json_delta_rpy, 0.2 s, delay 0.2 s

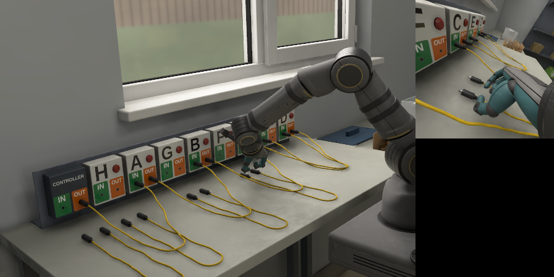R 508 75 29, 45 -5 -89, -10 -100 1, 11, tips 14 23 90, 14 56 91, 5 36 62. Base. Camera -387 1073 487, 71 -66 -25, -69 -72 -6

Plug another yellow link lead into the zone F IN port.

{"arm": {"position": {"x": 2.4, "y": -0.1, "z": -8.4}, "grip": 0.14}}
